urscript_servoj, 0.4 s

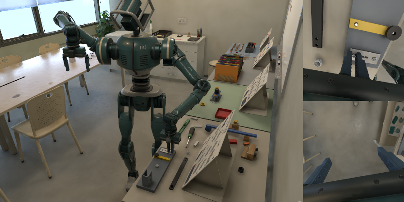R joints -20 138 36 107 -45 84 -142, 389 -253 485, 0 0 -100, 0 100 0, 110. L joints 45 43 -68 83 -120 76 21, 465 269 38, 0 0 -100, -26 -96 0, 10. Torso joints 495. Base. Camera 1547 382 925, -87 -17 -46, -18 98 -3
servoj([-0.3426, 2.4076, 0.6370, 1.8627, -0.7896, 1.4699, -2.4743]) # right
rq_move(0) # right
servoj([0.7887, 0.7537, -1.1796, 1.4437, -2.0972, 1.3339, 0.3751]) # left
rq_move(233) # left
set_torso([0.495])
set_base([0.000, 0.000, 0.0000])

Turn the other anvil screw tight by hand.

servoj([0.8624, 0.7748, -1.2982, 1.4483, -2.0429, 1.2790, -0.4892]) # left
rq_move(254) # left
set_base([0.000, 0.000, -0.0001])
